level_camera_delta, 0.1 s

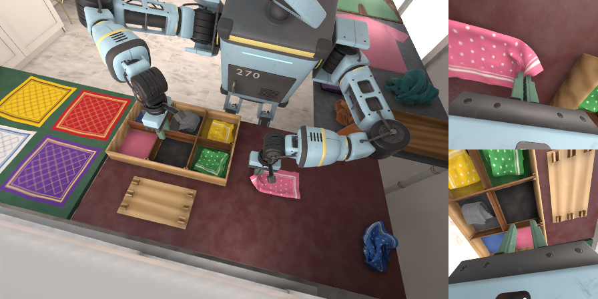R -160 590 412, 1 100 -1, -23 -1 -97, 29. L 202 747 341, -3 100 0, -99 -3 16, 3. Base. Camera 793, 7 86 51, 100 -9 0

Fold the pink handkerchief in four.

R500500500 L508487498501499505501 B500500500
